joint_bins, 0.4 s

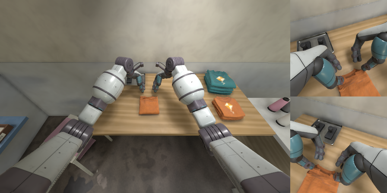R joints 62 14 -23 78 38 -92 30, 805 -77 74, -40 33 -85, 91 6 -41, 22, tips 22 37 153, 30 80 155, 6 80 155. L joints 64 13 -31 78 41 -89 36, 802 21 75, -40 -34 -85, -91 6 40, 22, tips 21 -37 153, 30 -79 154, 6 -79 154. Torso joints 489. Base. Head 0 48. Camera 189 0 672, 67 0 -74, 0 -100 0

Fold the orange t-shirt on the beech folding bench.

130 128 128 127 128 126 128 48 128 128 128 128 128 128 128 128 128 129 128 128 129 128 127 128 47 128 128 128 128 128 128 128 128 128 128 128 128 128 128 128
